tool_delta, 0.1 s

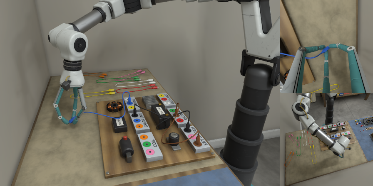R -255 445 666, -13 99 -8, -88 -8 47, 14, tips 0 -11 199, 16 9 200, -10 6 200. Base. Camera 474, 0 44 90, 100 0 0

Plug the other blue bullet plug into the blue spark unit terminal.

R501499500500500500499t500500500i498499500m501500500
